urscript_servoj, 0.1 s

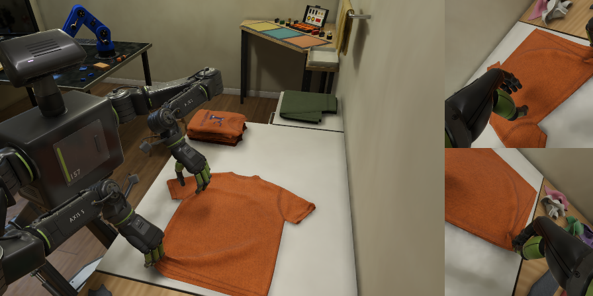R joints 98 37 -105 135 54 -78 94, 370 -75 49, -9 -1 -100, 98 18 -9, 0, tips 13 41 124, 21 51 126, 4 54 125, -13 54 121, -28 57 110. L joints 101 51 -92 143 65 -89 92, 358 145 116, -6 0 -100, -100 0 6, 42, tips 15 -19 124, 21 -75 125, 4 -75 125, -13 -76 122, -28 -78 109. Torso joints 327. Base. Camera 826 -476 776, -41 72 -56, 88 48 -2
servoj([1.7038, 0.6404, -1.8382, 2.3526, 0.9453, -1.3638, 1.6401]) # right
rq_move(255) # right
set_thumb([0.013, 0.041, 0.124]) # right
set_index([0.021, 0.051, 0.126]) # right
set_middle([0.004, 0.054, 0.125]) # right
set_ring([-0.013, 0.054, 0.121]) # right
set_little([-0.028, 0.057, 0.110]) # right
servoj([1.7577, 0.8857, -1.6141, 2.4879, 1.1401, -1.5608, 1.6139]) # left
rq_move(145) # left
set_thumb([0.015, -0.019, 0.124]) # left
set_index([0.021, -0.075, 0.125]) # left
set_middle([0.004, -0.075, 0.125]) # left
set_ring([-0.013, -0.076, 0.122]) # left
set_little([-0.028, -0.078, 0.109]) # left
set_torso([0.327])
set_base([0.000, 0.000, 0.0000])

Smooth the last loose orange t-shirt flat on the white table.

servoj([1.7363, 0.6615, -1.8078, 2.3620, 0.9928, -1.3743, 1.6233]) # right
rq_move(210) # right
set_thumb([0.015, 0.029, 0.125]) # right
set_index([0.021, 0.064, 0.127]) # right
set_middle([0.005, 0.064, 0.125]) # right
set_ring([-0.013, 0.064, 0.121]) # right
set_little([-0.028, 0.063, 0.109]) # right
rq_move(144) # left
set_little([-0.028, -0.077, 0.109]) # left
set_base([0.000, 0.000, -0.0001])
